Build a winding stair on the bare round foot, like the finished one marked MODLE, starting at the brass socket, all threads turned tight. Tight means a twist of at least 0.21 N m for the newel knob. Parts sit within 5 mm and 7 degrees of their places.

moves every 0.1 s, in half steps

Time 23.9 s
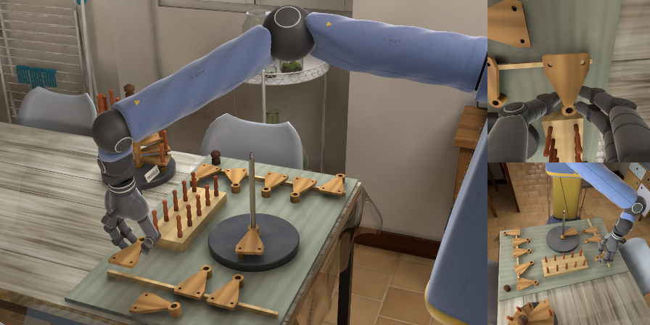C527 R431722581504598519413494548027t500474676i515525678m485523678e525598596

R582400528499462498500e562398593
R589404531499458498500t500508498i500491498m500496499e571402592
R595406532499456498500e578404589
R595408532498454497500e583410581
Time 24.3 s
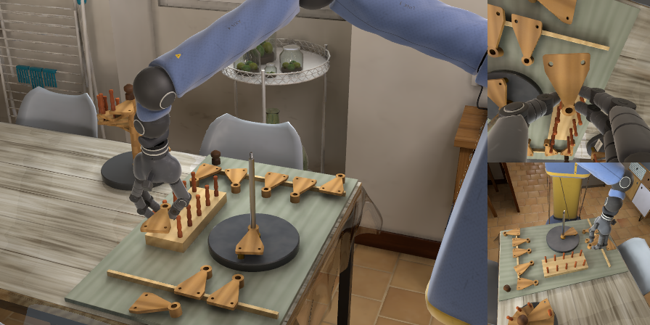C527 R449703587497598520402493521026t500475676i515525679m485522677e541575615

R594408530499454496500i500491497m500497499
R594408530499454496500
R594406530499456496500e599422566
R591408530498458497500e601428559
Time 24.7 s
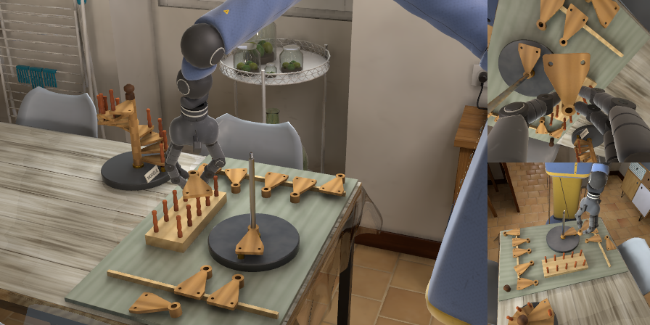C527 R466686593492598518401494492026t500475676i515525678m485522677e561557630

R581414527498464497500e594438549
R571424522501474497500
R552444515501486497500
R534460511
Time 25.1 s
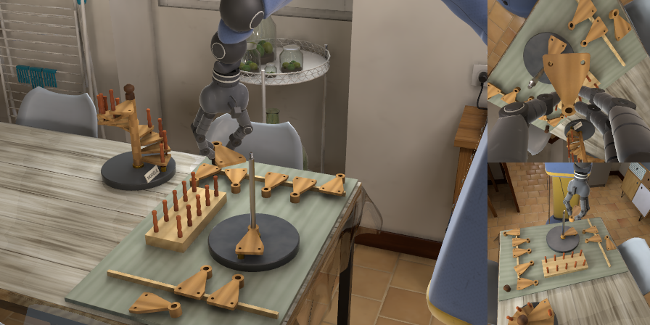C527 R484668598488598516405494469026t500475677i515525678m485522677e579545638

R521476505
R510486500t500507498i500492498m500499500
R506492498499498498500t500505498i500493498
R503494498
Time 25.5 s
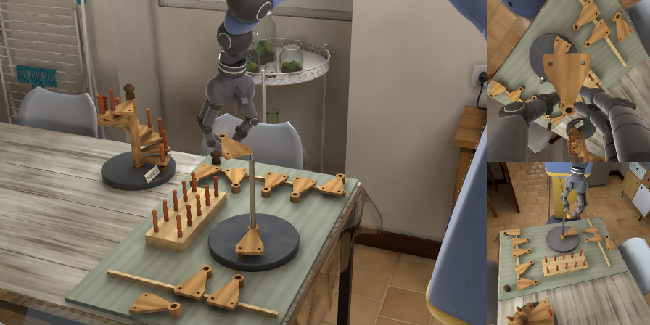C527 R487665599489598515406494468026t500475676i515525679m485522678e583543640

hold
Rm500499500
hold
hold
hold
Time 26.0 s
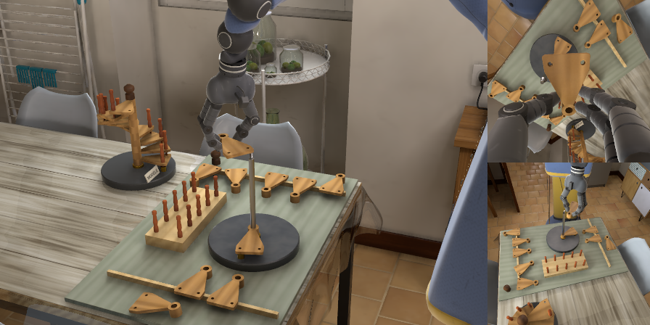C527 R487665599489598515406494467027t500474676i515525679m485522678e583543640

hold
R499498496
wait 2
R499496496
hold
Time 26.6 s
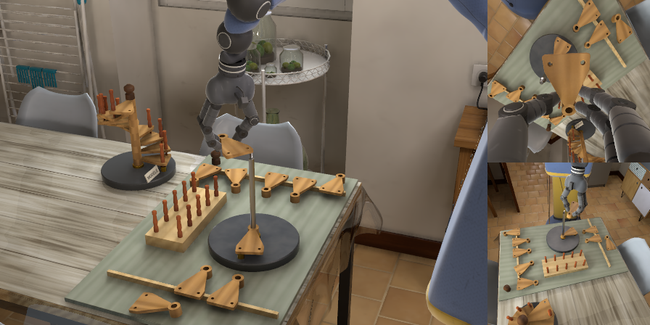C527 R486665599489598515406494467027t500474676i515525679m485522678e583543640

hold
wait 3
R513498494
R528498491500502500500
R550498488e529492517
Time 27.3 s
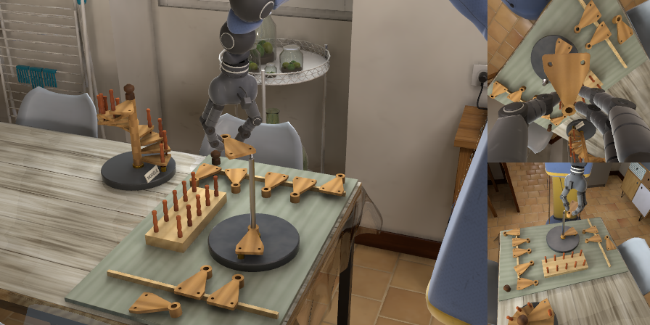C527 R489665599489598515405494468027t500474676i515525679m485522678e584543641

R565498485499502503500e539492524
R566500484e539498529
R555506484498502501500e530506526
R532518490t500506498m500498499e511514516
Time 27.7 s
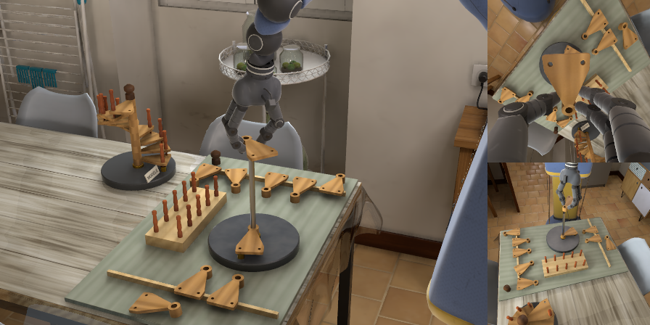C527 R502666596487598515405492469027t500474676i515525679m485522678e592541645

R513526494499500498500t500507498e498518511
R502528496
R501522494i500492497
R502514496
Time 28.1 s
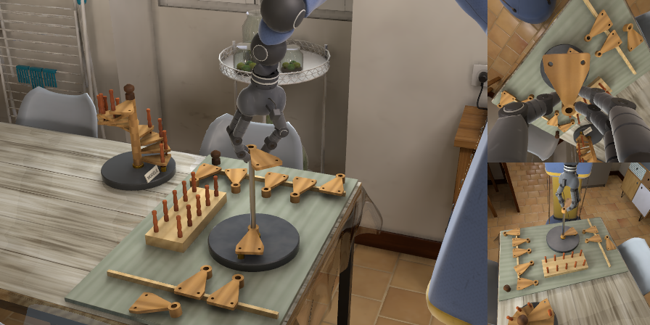C527 R503671595488598514405492469027t500475676i515525678m485522677e591544646

R501510497t500505499i500493498m500499500
R501510497
R501508497
R501504497
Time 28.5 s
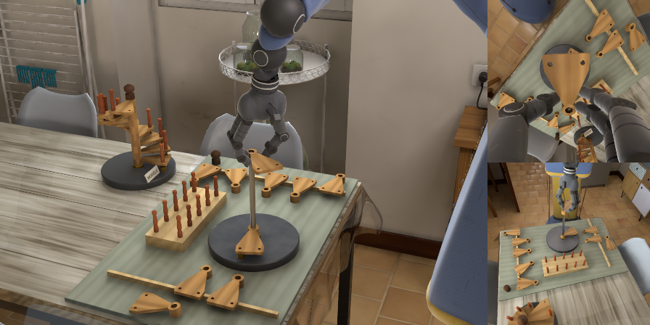C527 R503674595488598514405493469027t500474677i515525678m485522678e590546647

hold
hold
hold
R501508497499500498500
R499520498499500496500
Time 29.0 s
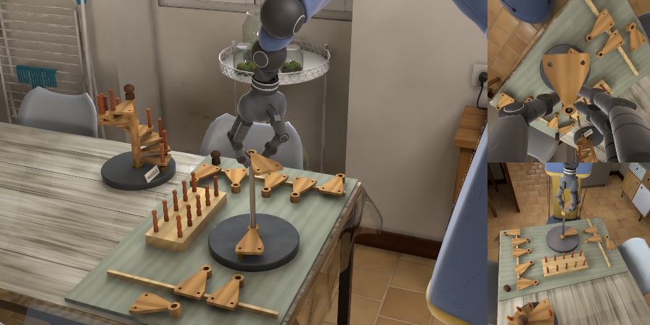C527 R503675595488598514405493469027t500474677i515525678m485522678e589547647

R498534497
R498544497501500497500e477526501
R501560497e475534505
R501568497e474546511
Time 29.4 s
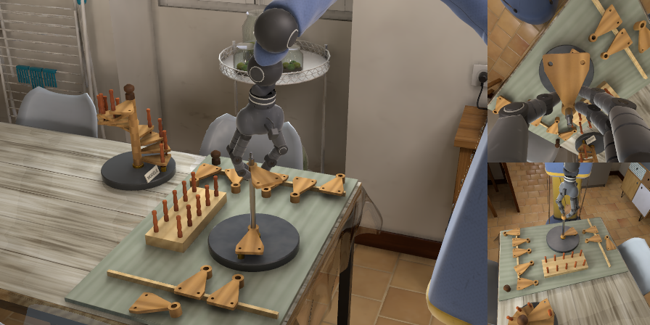C527 R503685595491599514405495469027t500474677i515525678m485522678e584552647

R501574497e473552514
R502574499t500507498e474552511
R502572496i500492498e475552510
R502572496t500506498i500493498e475554510
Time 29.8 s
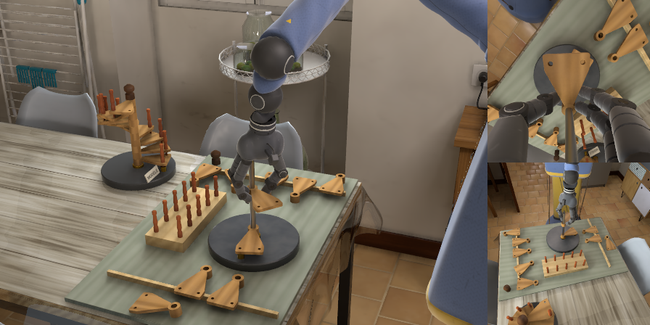C527 R503701595491599513405495469027t500475677i515525678m485522678e578562649

R501572497e475554510
R501570497t500506498i500492498m500498500e477554509
R501566497t500507497m500497499e481550508
R501558497i500491497e482546505
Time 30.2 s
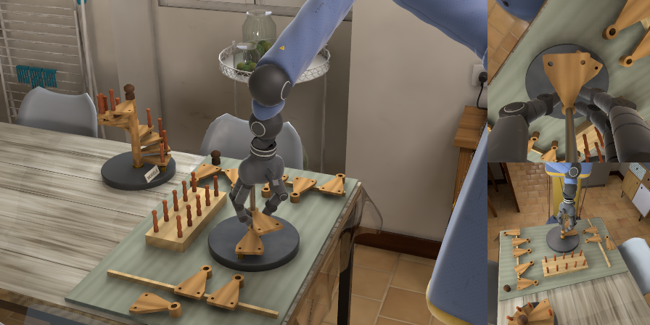C527 R503716595491599513405495469026t500475676i515525678m485522678e573573650

R501536497t500507498
R502520496
R502508496t500506499i500492498m500499500
Rt500505499i500493498
